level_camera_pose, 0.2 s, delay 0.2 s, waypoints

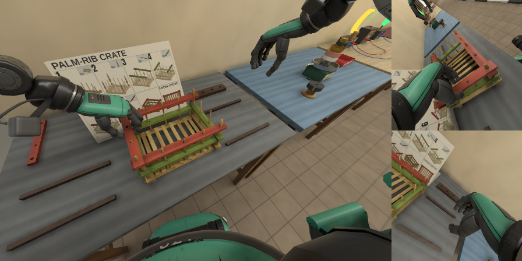R 220 198 418, 0 100 0, -55 0 83, 40, tips 15 19 124, 21 74 125, 4 75 126, -13 75 122, -27 76 110. L -188 307 232, 0 100 3, -89 1 -45, 27, tips 15 -26 125, 21 -68 125, 4 -67 125, -12 -65 122, -28 -65 109. Base. Head -14 44. Camera 464, 2 78 62, 100 -3 0
R555549354500600500445500583040t500500500i500500500m500500500r500500500l500500500 L453577308500600503411501455027t500500500i500500500m500500500r500500500l500500500 B500500500 E500500

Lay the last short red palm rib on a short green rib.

R555549354500600500446500584040i500499500 L449567309499600503427501432041t500508500i500495500m500493500r500490500l500488500 E501497
